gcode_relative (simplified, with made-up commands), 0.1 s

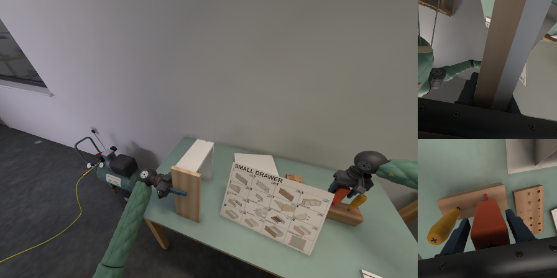R 523 -618 177, 0 0 -100, 36 93 0, 64. L 526 98 204, -35 -94 0, 93 -35 -12, 33. Base. Camera 145 -6 802, 78 0 -62, 0 -100 0

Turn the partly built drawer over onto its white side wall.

T1 G91 G1 X0.2 Y0.3 Z11.2
T2 G91 G1 X-0.3 Y0.2 Z0.2 A0.0 B0.0 C0.0 S0.0
